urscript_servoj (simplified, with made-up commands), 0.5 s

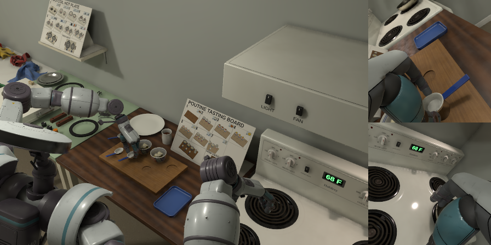R joints 109 122 -55 131 -100 92 -121, 341 -639 327, -1 0 -100, 63 -78 0, 119, tips 21 -14 152, 30 130 154, 6 130 155. L joints 129 37 -115 95 136 -53 -68, 686 45 74, 0 0 -100, 26 97 0, 20, tips 21 -30 153, 22 -85 155, 9 -55 79. Torso joints 454. Camera -456 -780 1248, 74 34 -58, 41 -91 -1
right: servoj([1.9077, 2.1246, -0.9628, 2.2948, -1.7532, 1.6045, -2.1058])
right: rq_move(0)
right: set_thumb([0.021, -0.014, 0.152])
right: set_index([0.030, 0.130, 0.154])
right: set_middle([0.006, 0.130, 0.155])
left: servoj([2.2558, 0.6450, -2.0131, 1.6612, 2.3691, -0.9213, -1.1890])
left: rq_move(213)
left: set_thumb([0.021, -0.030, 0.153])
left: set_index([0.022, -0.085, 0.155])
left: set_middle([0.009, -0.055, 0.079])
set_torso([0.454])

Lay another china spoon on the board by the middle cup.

right: servoj([1.9092, 2.1250, -0.9592, 2.2937, -1.7508, 1.6062, -2.1074])
left: servoj([2.2392, 0.6385, -2.0348, 1.6577, 2.3684, -0.8928, -1.2106])
left: rq_move(245)
left: set_thumb([0.022, -0.038, 0.152])
left: set_index([0.023, -0.078, 0.154])
set_torso([0.453])
